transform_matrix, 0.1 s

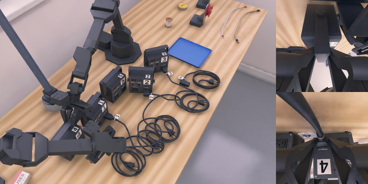R 284 -89 39, -78 -9 -62, 11 -99 1, 25. L 217 -98 129, 13 -66 -74, 99 12 7, 18. Camera 700 -362 928, -34 53 -78, 84 54 0
right matrix: 0.619 0.111 -0.778 0.284 0.065 -0.994 -0.090 -0.089 -0.783 0.005 -0.622 0.039; gripper: 0.025
left matrix: -0.042 0.990 0.132 0.217 0.738 0.120 -0.664 -0.098 -0.674 0.070 -0.736 0.129; gripper: 0.018

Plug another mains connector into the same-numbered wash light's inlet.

right matrix: 0.621 0.109 -0.776 0.283 0.064 -0.994 -0.088 -0.090 -0.781 0.005 -0.625 0.039; gripper: 0.015
left matrix: -0.040 0.990 0.132 0.217 0.739 0.119 -0.664 -0.098 -0.673 0.071 -0.736 0.129; gripper: 0.008
